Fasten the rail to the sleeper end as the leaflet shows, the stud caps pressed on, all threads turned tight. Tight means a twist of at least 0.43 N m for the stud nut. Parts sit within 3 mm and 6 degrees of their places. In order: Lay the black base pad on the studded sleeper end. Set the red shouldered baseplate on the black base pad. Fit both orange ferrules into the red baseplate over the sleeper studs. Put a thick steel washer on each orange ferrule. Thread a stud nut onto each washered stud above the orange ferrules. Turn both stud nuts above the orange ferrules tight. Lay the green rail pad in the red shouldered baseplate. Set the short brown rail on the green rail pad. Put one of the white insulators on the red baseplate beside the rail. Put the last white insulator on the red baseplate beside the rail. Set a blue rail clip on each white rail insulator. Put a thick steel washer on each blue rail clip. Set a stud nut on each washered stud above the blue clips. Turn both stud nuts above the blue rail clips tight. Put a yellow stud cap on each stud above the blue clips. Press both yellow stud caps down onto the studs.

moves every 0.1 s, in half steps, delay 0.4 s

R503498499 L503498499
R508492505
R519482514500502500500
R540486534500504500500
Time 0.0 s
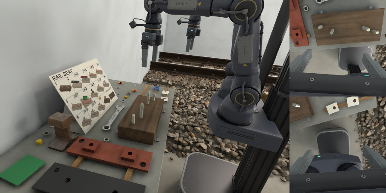C525 R571536516500600500538500592110e647477537 L509542437500600500538500592110e580482404

R565500555500506500500
R583518571500508500500
R592530579500508500500
R595536582500508500500
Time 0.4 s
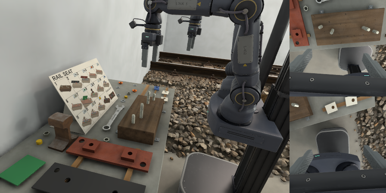C525 R575534519500600500539500592110e651477538 L509542436500600500538500592110e580482404

R593536581500508500500
R596538581500508500500
R596542581502508501500
R585546572503508499500
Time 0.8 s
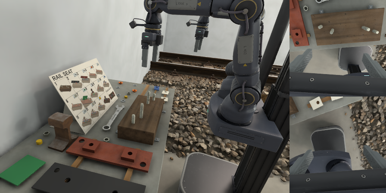C525 R593539536500600500545500589110e672480538 L509542437500600500538500592110e580482404

R569552559501506498500
R547552541501504498500
R527544521
R510524506
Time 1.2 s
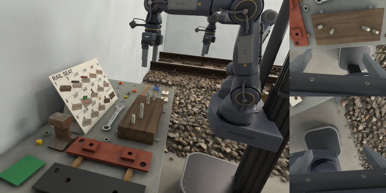C525 R612548552499600500550501587110e688485533 L509542437500600500538500592110e580482404

R503510502
hold
hold
R501498498
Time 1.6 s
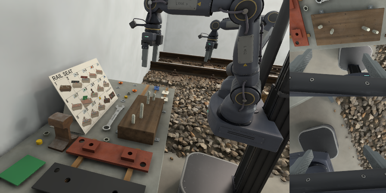C525 R619558558500600500551500586110e691485531 L509542437500600500538500592110e580482404

hold
hold
R504498498
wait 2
R501498498
hold
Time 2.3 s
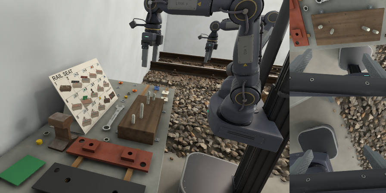C525 R619558558500600500551500586110e691485531 L509542437500600500538500592110e580482404

B500501501
B502506504
B506515510
B511526517
B515537523
B518546529
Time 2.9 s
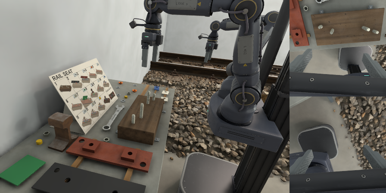C525 R619558558500600500551500586110e690485530 L509542436500600500538500592110e580482403

B520553534
B521558537
B522562539
B523564541
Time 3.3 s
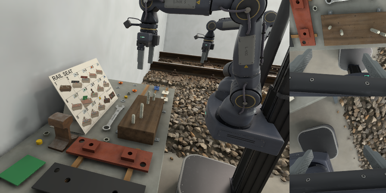C525 R604558547500600500546500589110e675485522 L501542419500600500533500594110e573482387

B523563541
B523561539
B521556536
L503498502 B519550533
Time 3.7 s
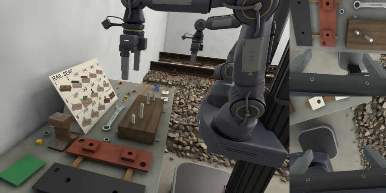C525 R577558521500600500536500593110e650485504 L489542383500600500522500597110e563482359

B516543528
B514535523
B510525516
B506514509
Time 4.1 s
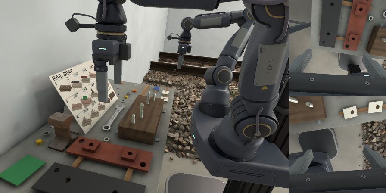C525 R552558493500600500526500597110e628485485 L480542346500600500511500599110e558482331

hold
hold
hold
hold
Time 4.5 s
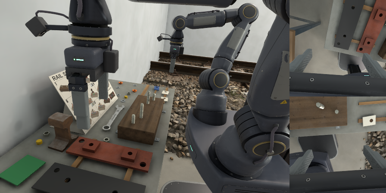C525 R541557476500600500520500598110e618485475 L478542325500600500505500600110e556482318

hold
hold
hold
L500502507500502500500
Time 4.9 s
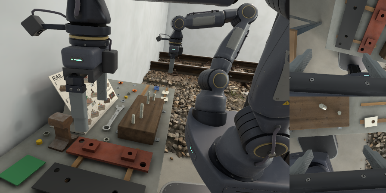C525 R541558477500600500519500598110e618485475 L478542325500600500505500600110e556482318

L499508513500504500500
L495530523500506500500
L494554529500508500500
L490580539500512500500
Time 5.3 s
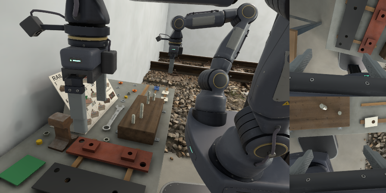C525 R541558476500600500519500598110e618485475 L478542326500600500505500600110e556482318

L490594543500512500500
L491604544500512500500
L493604538501512503500
L493610534501510503500
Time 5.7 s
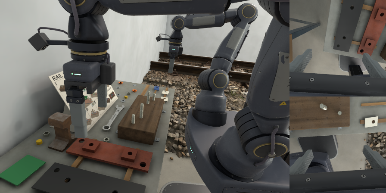C525 R541558476500600500519500598110e618485475 L476553332501600500511500599110e552483319

L494610525502506501500
L498598515500504500500
L500580507
L501556503
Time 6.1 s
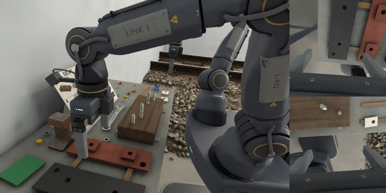C525 R541558476500600500519500598110e618485475 L474576340500600500520500598110e543486321

L502536501
L502516501
hold
L501498498500502500500
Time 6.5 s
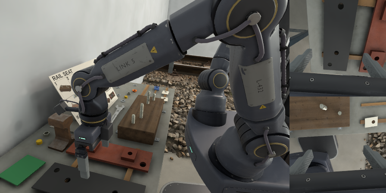C525 R541558476500600500519500598110e618485475 L473594343500600500522500598110e535491323

L501498498
hold
hold
hold
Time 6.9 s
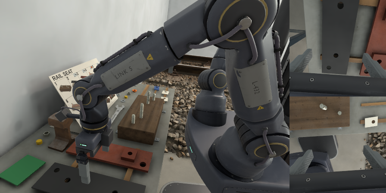C525 R541558476500600500519500598110e618485475 L473596343500600500522500598110e534492323

L503498499
hold
L503498499
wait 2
L503516499
L501538498
L501554498
L501560498
L500560500501498503500
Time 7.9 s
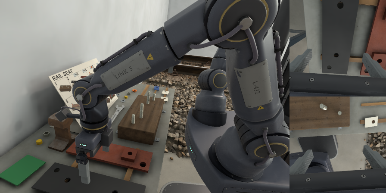C525 R541558476500600500519500598110e618485475 L473597343500600500522500597110e533492323

L500560500
L501556498
L501554498
L501542498
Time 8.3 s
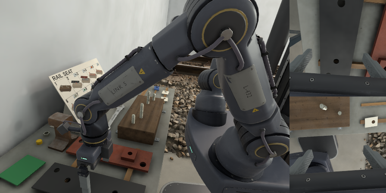C525 R541558476500600500519500598110e618485475 L473610342500600500522500598110e527497324

L502528501
L502512501
hold
hold
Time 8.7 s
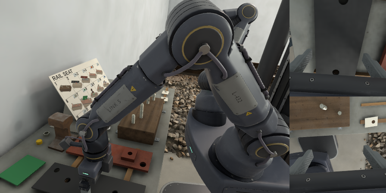C525 R541558476500600500519500598110e618485475 L473621342500600500522500598110e521502325

L501498498500500500460
L501498498500500500460
L503498499500500500460
L502500501500500500460
L502500501500500500490
L500500500500500500490
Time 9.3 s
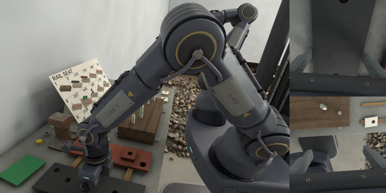C525 R541558476500600500519500598110e618485475 L473623342500600500522500598110e520503326

L500500500500500500490
hold
L503500499
hold
hold
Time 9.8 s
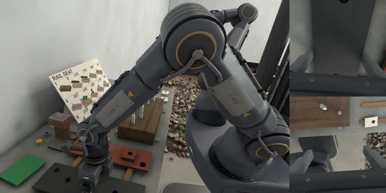C525 R541558476500600500519500598110e618485475 L473623342500600500522500598103e520503326

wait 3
L501482498
L501466498
L501458503
L501460506502502501500
L507456516500508500500
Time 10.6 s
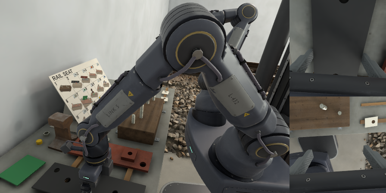C525 R541558476500600500519500598110e618485475 L473622342500600500521500598103e521503325

L513452529500514500500
L518450551500522500500
L524454567500530500500
L528458581499536502500
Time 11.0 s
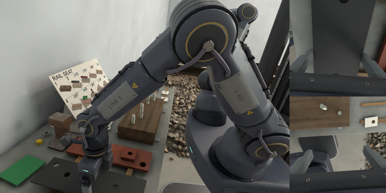C525 R541558476500600500519500598110e618485475 L473614343500600500523500597103e525498325

L531464587500538500500
L532468588500538500500
L532470588502540501500
L531468590502540501500
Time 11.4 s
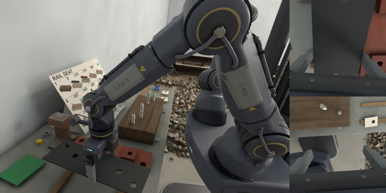C525 R541558476500600500519500598110e618485475 L477605354500600500540500592103e530493329

L531468590500540500500
L532468588500538500500
L532468588500538500500
L531470587500538500500
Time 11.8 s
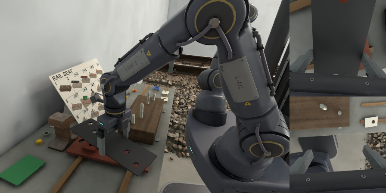C525 R541558476500600500519500598110e618485475 L483598373499600500565500576103e531491335

L531468590502540501500
L532468588502540501500
L534468589500540500500
L531470587500538500500e488512542
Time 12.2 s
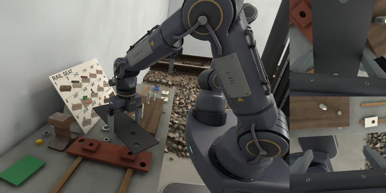C525 R541558476500600500519500598110e618485475 L490592393500600500584501555103e531490343

L531470587502538501500
L532468588502538501500
L534468589500540500500
L532476588500538500500
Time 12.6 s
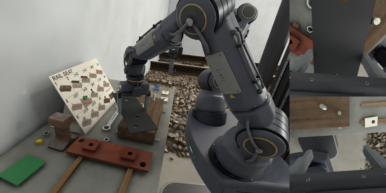C525 R541558476500600500519500598110e618485475 L496586412500600499596501528103e530492352

L529488579502536501500
L524508567503530499500
L519526552503524499500
L511534528502512501500
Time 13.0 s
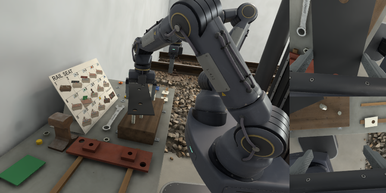C525 R541558477500600500519500598110e618485475 L503579431499600499600501500103e529495363

L505530510502506501500
L503518499500502500500
hold
hold
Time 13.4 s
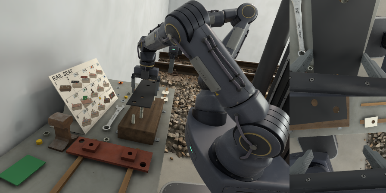C525 R541558477500600500519500598110e618485475 L507583444500600500598500479103e527500373

hold
hold
hold
hold
